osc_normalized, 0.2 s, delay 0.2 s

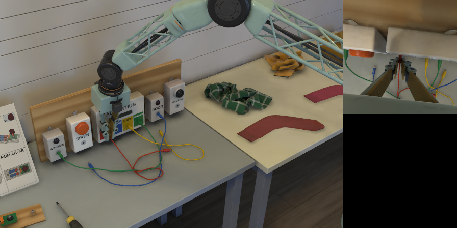R 613 -858 80, -1 -22 -98, -100 4 0, 10. Camera 1257 414 1127, -50 -66 -56, -81 59 1

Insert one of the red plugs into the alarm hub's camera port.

[-0.007, 0.006, 0.011, 0.000, 0.000, -0.001, 0.74]
